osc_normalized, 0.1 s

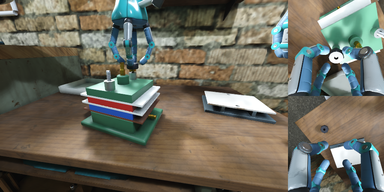R 406 -211 172, 0 0 -100, 95 30 0, 43, tips 0 -29 123, 29 0 123, 0 28 123, -28 0 123. L 459 98 151, 0 0 -100, -99 -11 0, 38, tips 0 25 123, 26 0 123, 0 -26 123, -26 0 123. Base. Head 10 22. Camera 171 16 171, 91 16 -38, 18 -98 0

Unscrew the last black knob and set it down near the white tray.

[0.000, 0.000, 0.000, 0.000, 0.000, 0.000, 0.31, 0.000, 0.000, 0.000, 0.000, 0.000, 0.000, 0.000, 0.000, 0.000, 0.000, 0.000, 0.000, 0.000, 0.000, -0.015, -0.002, 0.006, -0.260, 0.53, 0.000, 0.000, 0.000, 0.000, 0.000, 0.000, 0.000, 0.000, 0.000, 0.000, 0.000, 0.000, 0.000, 0.000, 0.000, 0.000, 0.000]
